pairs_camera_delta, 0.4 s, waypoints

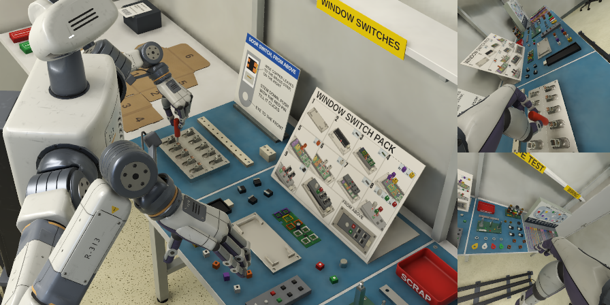R -37 168 1141, 0 78 63, 100 3 -4, 96, tips 15 -12 123, 21 106 124, 4 106 125, -13 107 122, -28 104 102. L -155 -86 2155, 4 80 60, -79 -35 51, 5, tips 16 -32 124, 16 -59 125, 7 -45 63, -11 -43 56, -22 -42 51. Base. Camera 1392, 0 -78 -63

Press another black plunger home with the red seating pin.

R: position x=+0 y=+0 z=+0 | L: position x=-1 y=+11 z=+8 grip=-5 thumb thumb_x=+3 thumb_y=-26 thumb_z=-10 index index_x=+5 index_y=+25 index_z=-12 middle middle_x=+0 middle_y=+0 middle_z=+0 ring ring_x=+0 ring_y=+0 ring_z=+0 little little_x=+0 little_y=+0 little_z=+0 | base forward=+0 left=+0 turn_left=+0.0
